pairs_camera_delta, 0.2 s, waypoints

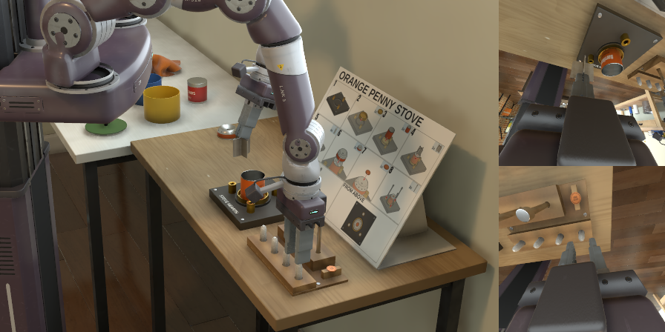R 88 157 1501, -2 90 44, 43 40 -81, 28. L -13 -76 1821, -35 92 19, 56 37 -74, 0. Base. Camera 877, 1 -90 -44

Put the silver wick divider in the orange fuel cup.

R: position x=+0 y=+0 z=+0 | L: position x=+17 y=+9 z=-46 rotation rx=-0.5 ry=+5.7 rz=+3.0 | base forward=+0 left=+0 turn_left=+0.0
